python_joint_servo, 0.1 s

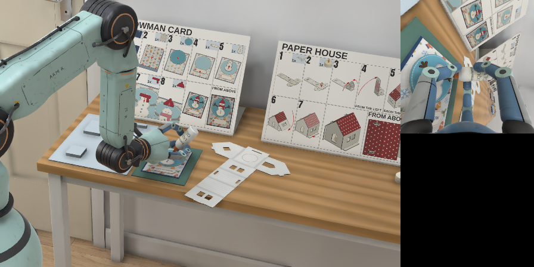R joints 6 56 119 -2 -79 51, 574 -61 58, 96 -7 -26, 11 -77 62, 31, tips 0 -21 146, 19 11 146, -24 14 147. Torso joints 244. Base. Camera -719 -980 1014, 72 47 -50, 57 -82 5
arm.servo_j([0.106, 0.975, 2.080, -0.031, -1.386, 0.884])
arm.gripper.move(0.031)
arm.move_thumb(0.000, -0.021, 0.146)
arm.move_index(0.019, 0.011, 0.146)
arm.move_middle(-0.024, 0.014, 0.147)
torso.move(0.244)
base.move(0.000, 0.000, 0.000)

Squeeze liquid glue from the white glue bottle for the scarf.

arm.servo_j([0.106, 0.956, 2.091, -0.031, -1.379, 0.884])
arm.gripper.move(0.016)
arm.move_thumb(0.000, -0.017, 0.145)
arm.move_index(0.015, 0.011, 0.144)
arm.move_middle(-0.015, 0.008, 0.143)
